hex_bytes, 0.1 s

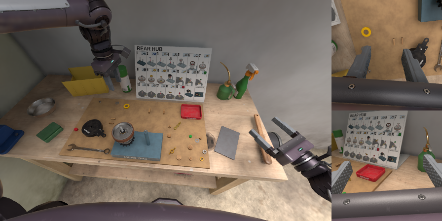R 359 409 257, -44 0 90, 90 0 44, 110. L -218 367 449, 0 100 -1, -28 -1 -96, 48. Base. Camera 623, 0 78 63, 100 0 0

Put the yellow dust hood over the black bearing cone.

8008008008008008000007A27478E27FA801775916800800800
